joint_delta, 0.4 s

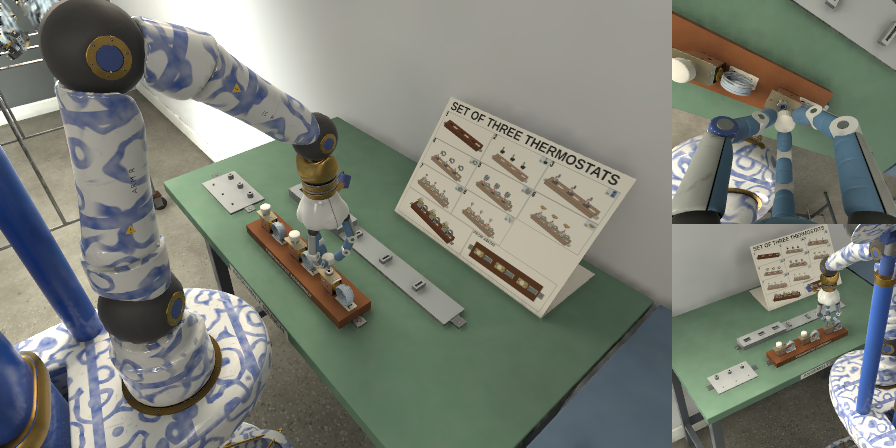R joints -50 5 -37 129 0 46 97, 379 66 961, 3 -5 -100, 11 -99 6, 20, tips 0 -17 147, 16 9 146, -15 9 147. Torso joints 513. Base. Camera 124 -490 1559, 34 68 -65, 89 -46 -2

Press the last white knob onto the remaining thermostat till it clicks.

R504511501504510486492485t500505498i495497498m506496497 B500500500
